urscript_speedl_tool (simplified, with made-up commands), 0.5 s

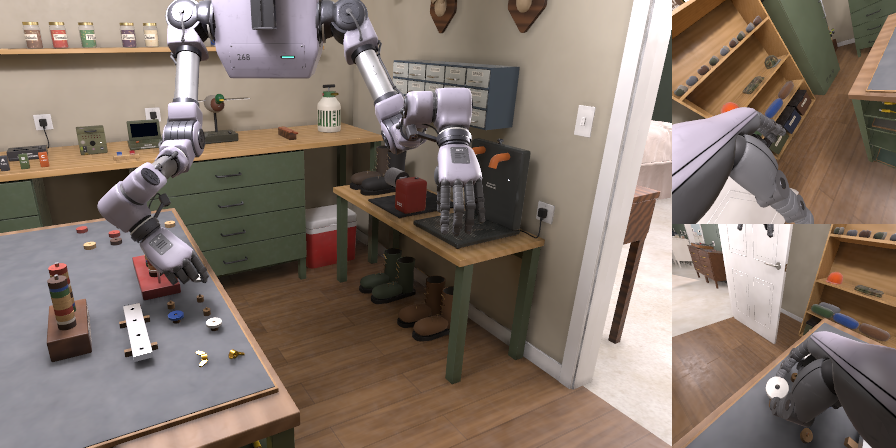R -315 508 987, 25 91 34, 75 4 -67, 13, tips 14 27 124, 22 66 125, 5 43 69, -11 40 61, -27 38 55. L 212 330 895, 0 100 0, 5 0 100, 96, tips 15 12 123, 26 -105 124, 5 -106 125, -16 -106 122, -40 -102 103. Base. Camera 584, 0 36 93, 100 0 0

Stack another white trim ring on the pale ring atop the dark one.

right: speedl(in_tool([0.080, -0.074, -0.188, -0.03, 0.01, 0.11]), a=5)
right: rq_move(255)
right: set_thumb([0.000, 0.000, 0.000])
right: set_index([0.000, 0.000, 0.000])
right: set_middle([0.000, 0.000, -0.008])
right: set_ring([0.000, 0.002, -0.008])
right: set_little([0.000, 0.001, -0.003])
left: speedl(in_tool([0.000, 0.000, 0.000, 0.00, 0.00, 0.00]), a=5)
left: rq_move(0)
left: set_thumb([0.000, 0.000, 0.000])
left: set_index([0.000, 0.000, 0.000])
left: set_middle([0.000, 0.000, 0.000])
left: set_ring([0.000, 0.000, 0.000])
left: set_little([0.000, 0.000, 0.000])
set_base([0.000, 0.000, 0.000])
